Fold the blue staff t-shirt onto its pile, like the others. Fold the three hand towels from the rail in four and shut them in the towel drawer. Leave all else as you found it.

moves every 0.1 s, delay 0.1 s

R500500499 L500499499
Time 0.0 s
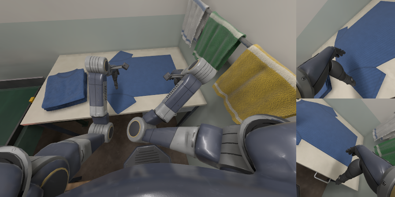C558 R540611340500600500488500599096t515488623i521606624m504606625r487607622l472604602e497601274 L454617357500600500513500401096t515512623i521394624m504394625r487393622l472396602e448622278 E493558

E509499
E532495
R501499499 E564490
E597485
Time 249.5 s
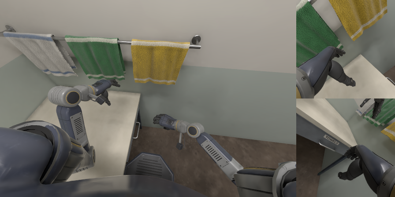C554 R520664310474594523413467537059t515509625i521583625m504584625r488584622l473585609e596623226 L455610334516596521470525408096t515512623i521395624m504394625r487393622l472396602e431631258 E509554

R477513497498490505500t500504500i500495500m500495500r500495500l500495500e468517504
R477513497498490505500t500504500i500496500m500496500e461518503
R477513497499490505500t500504500i500495500m500495500r500495500l500496500e461517504
R477513497499490505500t500504500i500496500l500497500e458515505
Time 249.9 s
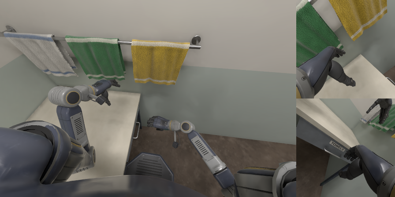C554 R509670308463592516411460524049t515514624i521578625m504578626r488579622l473580609e581630227 L455610334516596521470525408096t515512623i521395624m504394625r487393622l472396602e431631258 E509554

R477513497498490505500t500504500i500496500m500496500r500496500l500496500e455512507
R481510498498492504500t500504500
R485508497499493503500t500504500i500498500r500498500
R490505498500495502500t501513498i500493499m500496499
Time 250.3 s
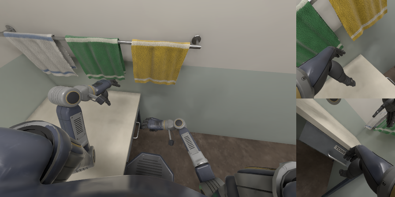C554 R500675307455589508412455513040t515519625i521573625m504573625r488574622l472575609e563634230 L455610334516596521470525408096t515512623i521395624m504394625r487393622l472396602e431631258 E509554

R494503498500498501500t500503500i500498500m500499500
Rt500499500i500501500
hold
hold
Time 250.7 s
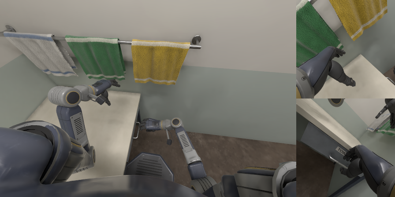C554 R497677307454588507412453511034t515523624i521571625m504572625r488573622l472575609e560634231 L455610334516596521470525408096t515512623i521395624m504394625r487393622l472396602e431631258 E509554

Rt500499500
hold
hold
hold
R501500499
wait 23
R499500499
R497501499
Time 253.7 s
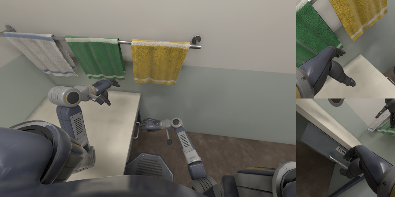C554 R498677307454588507412453511035t515522624i521572625m504572625r488573622l472575609e560634231 L455610334516596521470525408096t515512623i521395624m504394625r487393622l472396602e431631258 E509554

R493504499500499499500
R489506498
R488507498500500498500
R488509498
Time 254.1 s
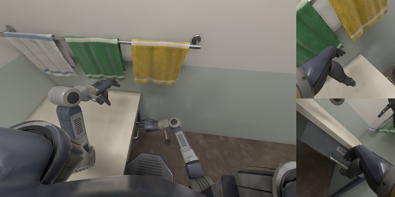C554 R494679307455589506411455510035t515522624i521572625m504572625r488573622l472575609e557634231 L455610334516596521470525408096t515512623i521395624m504394625r487393622l472396602e431631258 E509554

R488510498499500498500
R490511499
R491512500500500498500
R492513499
